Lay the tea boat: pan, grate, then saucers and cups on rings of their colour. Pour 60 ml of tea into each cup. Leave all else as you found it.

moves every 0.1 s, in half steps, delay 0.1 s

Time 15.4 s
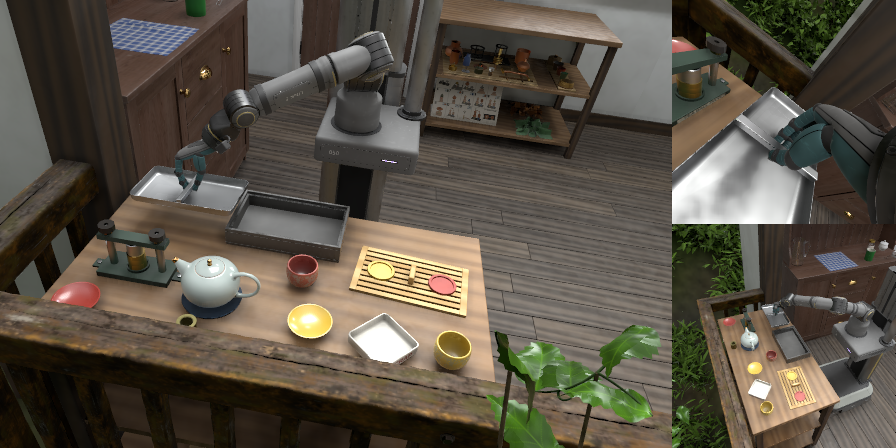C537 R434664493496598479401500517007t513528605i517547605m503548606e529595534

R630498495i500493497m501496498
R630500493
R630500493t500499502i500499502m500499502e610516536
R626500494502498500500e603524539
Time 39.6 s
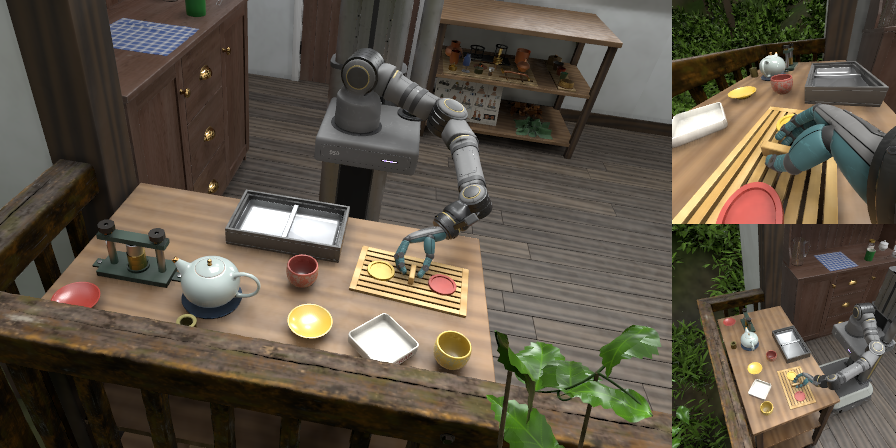C537 R557684456481564426403500524021t513521605i518555605m504554605e586643563

Rt500505500i500495500m500495500
Rt500505500i500495500m500495500
Rt500506500i500495500m500495500
Rt500501500i500495500m500495500
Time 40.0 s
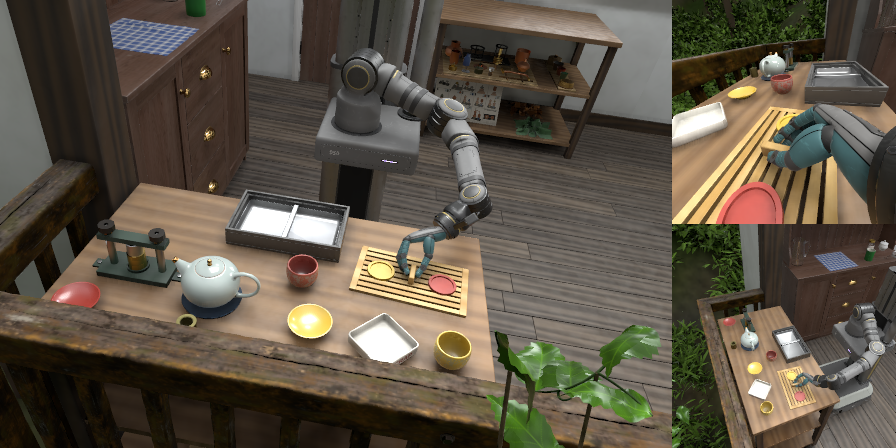C537 R557684456481564426403500524011t513526605i518549605m504549606e586643563

Rm500500499
Rt501509497i499496498m500497498
R500492500t501516495i499494497m500496498
R498482500t502520493i499491496m500494498
R496464501m500494497
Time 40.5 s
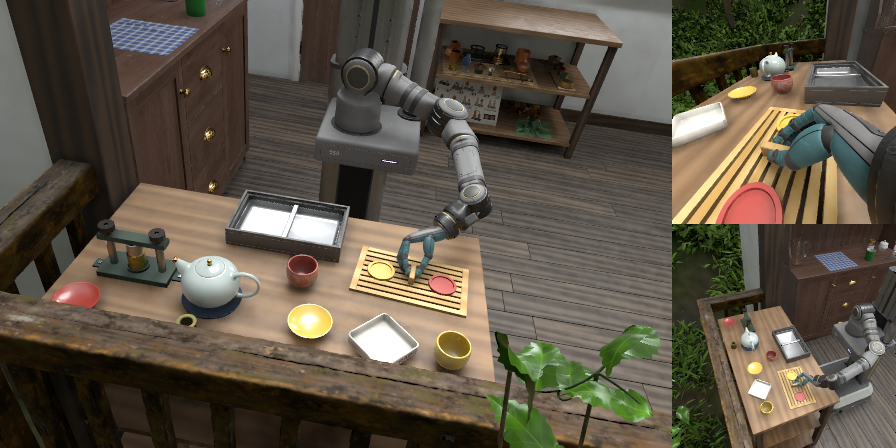C537 R557684456481564426403500524008t513527605i518547605m503548605e586643563

R489450504t502517494i499490496m500493497
R476434511
R461430521500498500500
R435436531
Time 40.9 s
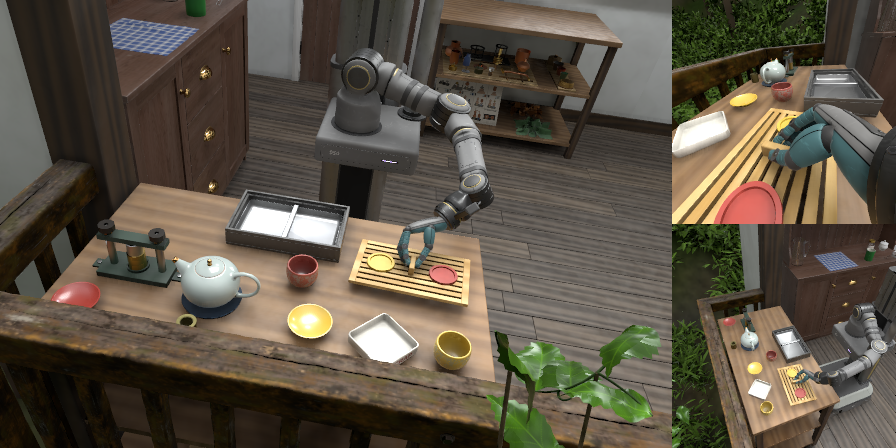C537 R555676456481564426403500524007t513528605i517548605m503547606e587639564

R413450542500496500500e519470539
R398470550500496500500
R391486555
R389498556500498500500
